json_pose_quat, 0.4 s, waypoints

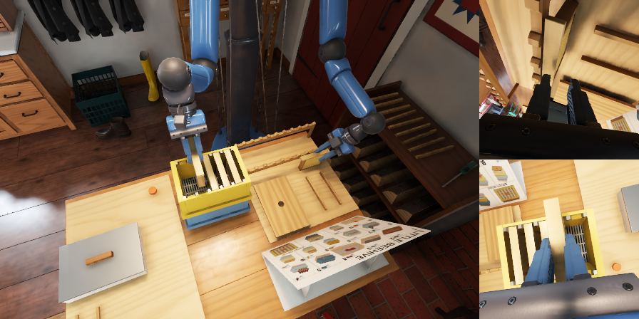R 522 -399 353, 50 -1 -86, -4 -100 -1, 19. L 526 88 134, -18 -50 -85, 98 0 -21, 26. Base. Camera 920 -437 921, -51 22 -83, 35 93 4
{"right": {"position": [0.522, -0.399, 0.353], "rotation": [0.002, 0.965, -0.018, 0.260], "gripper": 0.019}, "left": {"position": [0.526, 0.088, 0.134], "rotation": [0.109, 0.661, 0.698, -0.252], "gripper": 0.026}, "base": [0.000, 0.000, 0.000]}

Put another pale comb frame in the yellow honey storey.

{"right": {"position": [0.524, -0.400, 0.302], "rotation": [0.010, 0.964, -0.015, 0.265], "gripper": 0.000}}
